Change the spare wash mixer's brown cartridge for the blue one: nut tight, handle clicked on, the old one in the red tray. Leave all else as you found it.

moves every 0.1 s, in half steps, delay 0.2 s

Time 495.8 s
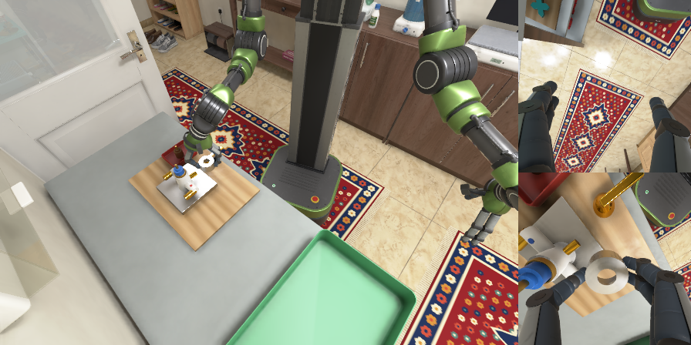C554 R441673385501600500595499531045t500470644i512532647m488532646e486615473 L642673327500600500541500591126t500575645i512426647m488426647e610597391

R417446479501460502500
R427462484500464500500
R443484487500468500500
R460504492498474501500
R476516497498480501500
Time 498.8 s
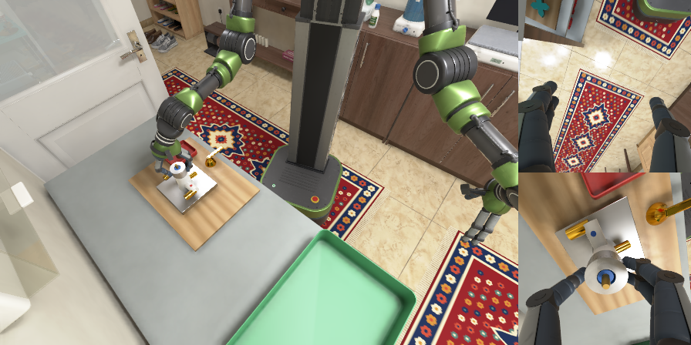C554 R419675379501600500592499540045t500470645i512532646m488531646e476611462 L642673327500600500541500591126t500575645i512426647m488426647e610597391

R497502505499646503500
R499502504501646502500
R499502503503644501500
R499502503503644501500
R501502502503644501500
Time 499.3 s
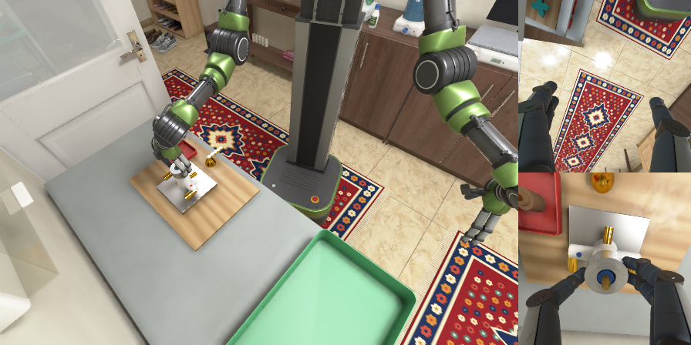C554 R418675380501600499582499443045t500470645i512532646m488531646e471604448 L642673327500600500541500591126t500575645i512426647m488426647e610597391

R501502502502646499500
R501502502502646499500
R501500502499646498500
R500500500499646498500
R500502500499646498500
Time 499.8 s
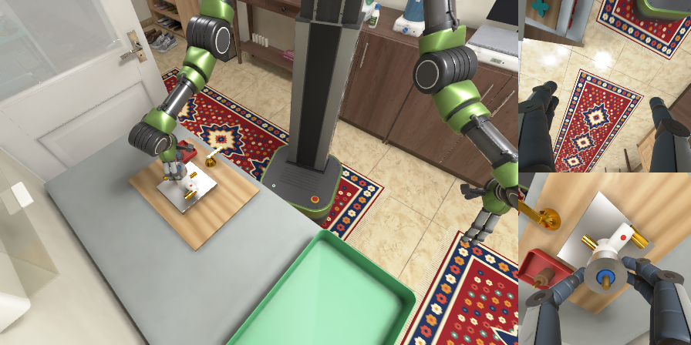C554 R419675380499600500493500400045t500469645i512531646m488530646e459589433 L642673327500600500541500591126t500575645i512426647m488426647e610597391

R499502498499646498500
R499502498499646498500
R499502498497646499500
R497502497497646499500
R497502497496646499500i500482495m500483495
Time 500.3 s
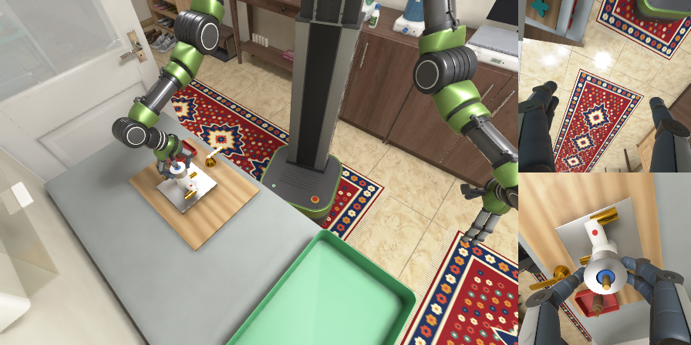C554 R419675380499600501411499455045t500469645i512531646m488530646e451586435 L642673327500600500541500591126t500575645i512426647m488426647e610597391

R497502497496646499500
R497502497496646499500
R497502497496648499500
R495502497494648502500
R495502497494648502500
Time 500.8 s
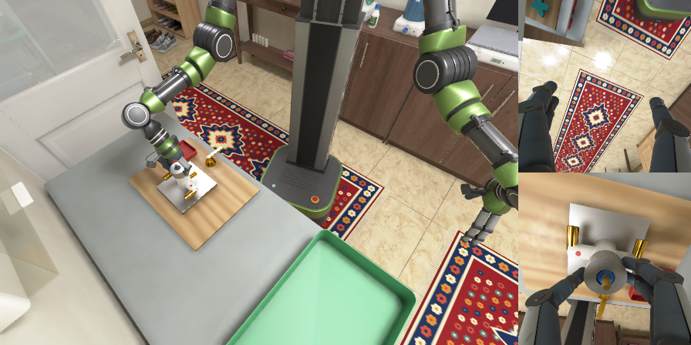C554 R419675380500600502416498554045t500469645i512531646m488530646e458601451 L642673327500600500541500591126t500575645i512426647m488426647e611597391

R496502499494646502500
R494502500494642502500
R494500500497626503500
R494502500497602503500t500518496i500486497m500486497
R494502500497570503500t500506499i500495499m500495499
